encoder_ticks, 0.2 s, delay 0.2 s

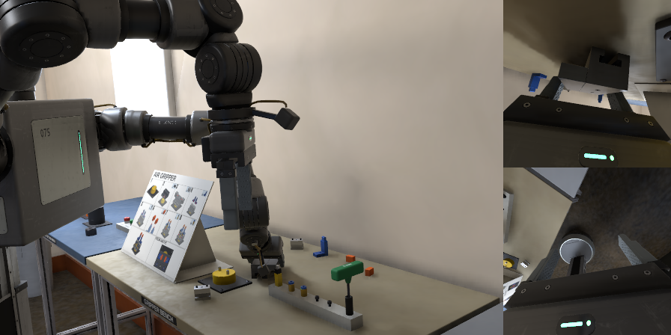R joints 124 31 -116 88 -84 29 142, 561 -293 332, 0 0 -100, 0 -100 0, 110. L joints 91 8 -148 90 -79 -7 81, 503 382 26, 4 73 -68, -100 6 0, 71. Torso joints 769. Base. Camera 704 -1038 500, -16 98 -14, 99 15 -7
3462,2395,725,3049,1093,2381,3666,110,3088,2134,367,3072,1152,1969,2971,71,769,0,0,2048

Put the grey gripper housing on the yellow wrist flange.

3462,2397,726,3052,1093,2380,3668,110,3113,2152,377,3108,1156,1962,2975,61,769,0,0,2048
